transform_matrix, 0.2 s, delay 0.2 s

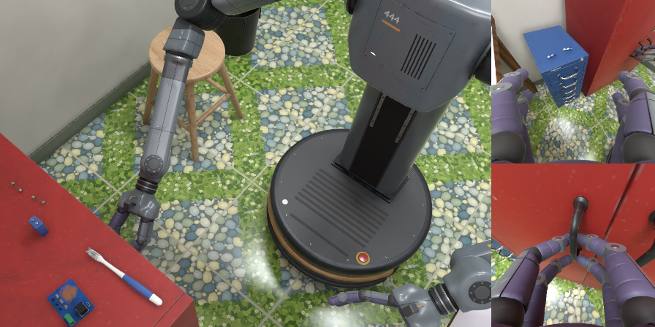R 733 -352 546, 83 24 -51, 28 -96 0, 0, tips 22 -7 177, 22 9 176, -22 14 176, -22 -11 177. L 596 265 797, 73 -43 -53, -50 -86 0, 151, tips 22 88 176, 22 -88 176, -22 -88 176, -22 88 176. Camera 936 203 1865, -42 -31 -85, -63 77 3
right matrix: 0.487 0.283 0.826 0.733 0.148 -0.959 0.241 -0.352 0.861 0.004 -0.509 0.546; gripper: 0.000; thumb: 0.022 -0.007 0.177; index: 0.022 0.009 0.176; middle: -0.022 0.014 0.176; ring: -0.022 -0.011 0.177
left matrix: 0.460 -0.504 0.730 0.596 -0.268 -0.863 -0.427 0.265 0.846 0.001 -0.533 0.797; gripper: 0.151; thumb: 0.022 0.088 0.176; index: 0.022 -0.088 0.176; middle: -0.022 -0.088 0.176; ring: -0.022 0.088 0.176

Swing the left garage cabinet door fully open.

right matrix: 0.494 0.252 0.832 0.721 0.128 -0.968 0.217 -0.352 0.860 -0.001 -0.511 0.546; thumb: 0.022 -0.004 0.175; index: 0.022 0.005 0.174; middle: -0.022 0.008 0.174; ring: -0.022 -0.005 0.175
left matrix: 0.461 -0.504 0.730 0.597 -0.268 -0.863 -0.427 0.265 0.846 0.001 -0.533 0.797
